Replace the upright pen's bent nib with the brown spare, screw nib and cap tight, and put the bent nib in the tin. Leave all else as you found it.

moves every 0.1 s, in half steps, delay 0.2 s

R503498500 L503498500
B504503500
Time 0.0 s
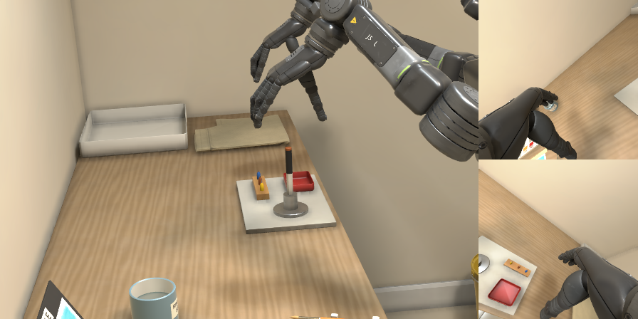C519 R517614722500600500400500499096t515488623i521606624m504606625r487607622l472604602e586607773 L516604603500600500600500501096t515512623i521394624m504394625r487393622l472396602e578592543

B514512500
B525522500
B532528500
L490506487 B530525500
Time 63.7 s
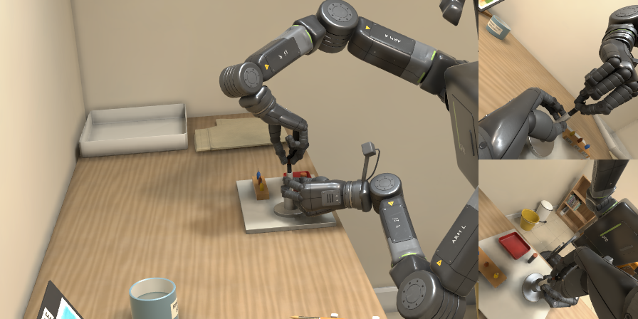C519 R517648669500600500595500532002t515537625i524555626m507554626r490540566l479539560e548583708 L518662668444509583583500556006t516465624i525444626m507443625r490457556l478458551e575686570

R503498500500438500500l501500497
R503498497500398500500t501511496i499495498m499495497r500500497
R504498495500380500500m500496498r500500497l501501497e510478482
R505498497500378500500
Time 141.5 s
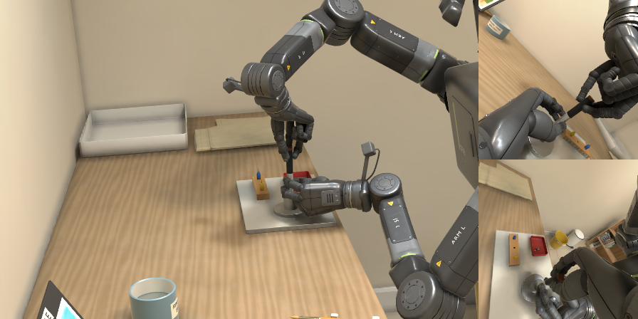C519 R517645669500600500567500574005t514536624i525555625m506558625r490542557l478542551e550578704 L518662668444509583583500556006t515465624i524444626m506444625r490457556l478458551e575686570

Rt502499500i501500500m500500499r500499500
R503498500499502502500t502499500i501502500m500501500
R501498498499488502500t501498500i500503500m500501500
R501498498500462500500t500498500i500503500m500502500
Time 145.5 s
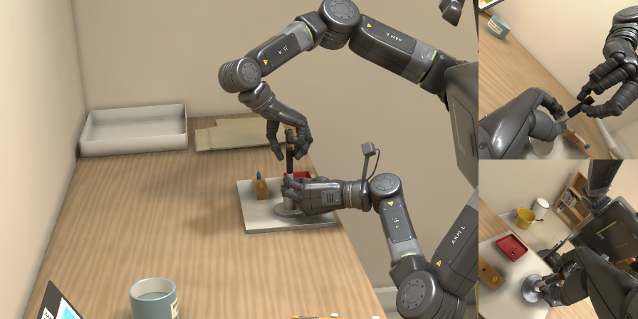C519 R517645669500600500596500527022t515529624i524566625m507566625r491540562l479540555e549581708 L518662668444509583583500556006t516465624i524444626m507443625r490457556l478458551e575686570

R503488500t500484500i500514500m500515500r500500502 Lt500501500i500499500m501499500
R503480500t500482500i500517500m500517500 Lt500501500i500499500m501499500
R502466501 Lt500502500i500498500m501498500
R502446504l500499501 Lt500502500i500497500m500497500
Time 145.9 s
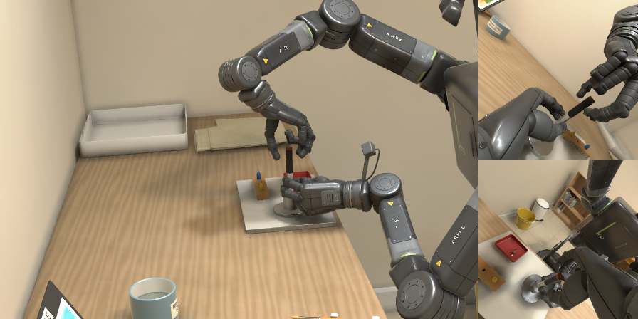C519 R517644669500600500596500527045t515517624i524577625m507578625r491540565l479540559e549580708 L518662668444509583583500556010t515467625i524442626m507442626r490457556l478458551e575686570

R501434514500492500500e516474500 Lt500508499i500491499m500492499r500501502l500501501
R500434531500476500500e526458493 Lt500512500i500487499m499488500r500502506l501503503
R499442546500464500500e537442484 L505498497t500516500i500483499m499484500r500501505l501502506
R498448556500456500500e543436479 L510498488t500516500i500484500m499484500r500501503l501501504
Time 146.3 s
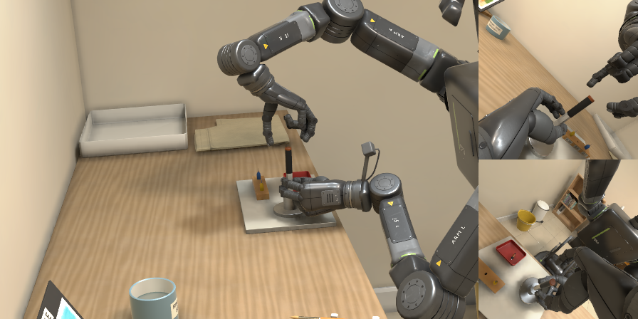C519 R517635671500600500596500529065t515507624i524587625m507587625r491540566l478539560e551577708 L518662668444509583583500556019t515471624i524437626m508436625r490458557l478458551e575686570

R498452556500458500500e544442484 L520492472t500510500r500500502l500500502
R498460553502462501500e536458494 L534488453r500500502l500500502
R499468543502470501500e527472502 L542478439r500500502
R500476531503478500500e517482504 L544468433r500500502
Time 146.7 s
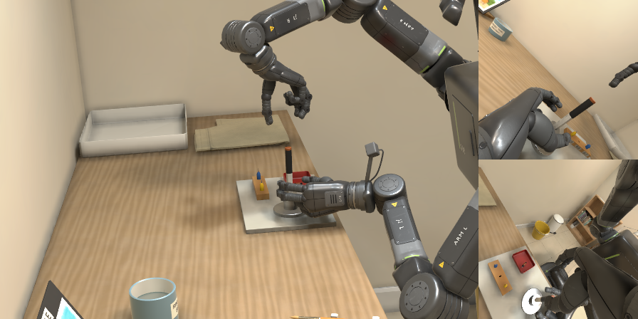C519 R517626681500600499584500554065t515507624i524587625m507587625r491540566l478539560e559566705 L521662665444509583583500556053t515488624i524419626m506419625r490459562l478460556e576686568

R502484517501486498500e509490502 L543462437r500500502l500500502
L538462444r500500502
R502498501 L531470456
L520478470r500501501l501500501
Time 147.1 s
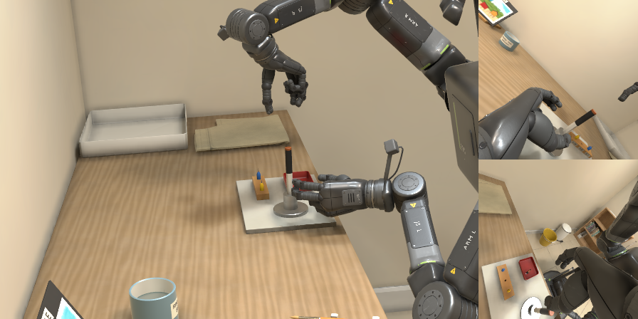C519 R516621687500600500576500565065t515507624i524587625m507587625r491540566l478539560e563562706 L529656653444509583583500556055t515489624i524419626m506418625r490459564l478460558e580685558

L513488485r500501501
L508494494
L504496498
hold
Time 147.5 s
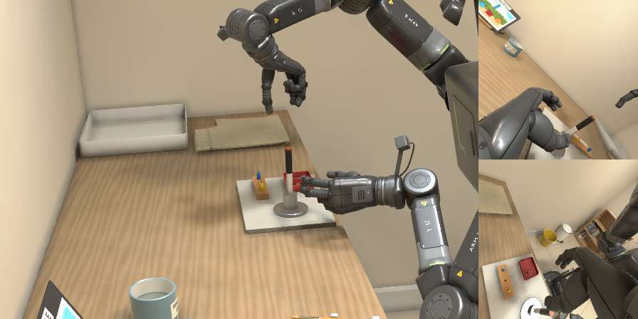C519 R516622687500600500576500565065t515507624i524587625m507587625r491540566l478539560e563562706 L532653647444509583583500556055t515489624i524419626m506418625r490460566l479460560e582684553

hold
hold
hold
hold
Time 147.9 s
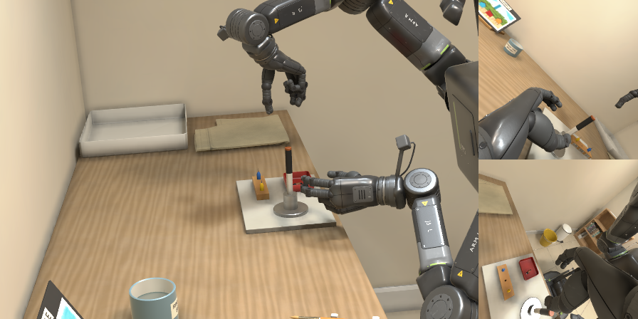C519 R516622687500600500576500565065t515507624i524587625m507587625r491540566l478539560e563562706 L532653647444509583583500556055t515489624i524419626m506418625r490460566l479460560e582684552

hold
hold
hold
hold
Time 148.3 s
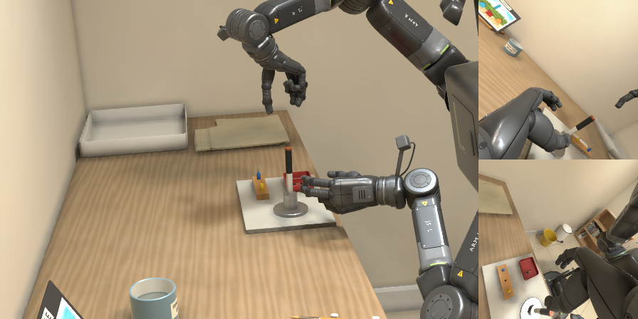C519 R516622687500600500576500565065t515507624i524587625m507587625r491540566l478539560e563562706 L532653647444509583583500556055t515489624i524419626m506418625r490460566l479460560e582684553

done
